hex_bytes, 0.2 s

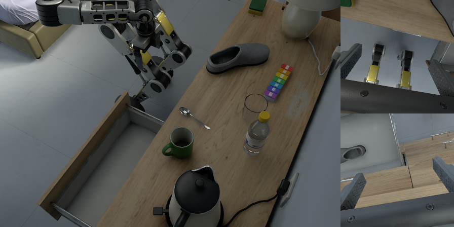R -104 926 854, 0 100 0, 50 0 87, 110. L 229 831 1112, 0 100 0, -49 0 -87, 110. Camera 1850, -2 84 54, 100 3 0

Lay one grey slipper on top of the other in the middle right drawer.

80488C9D28008008010007F37FA7F3800800801000
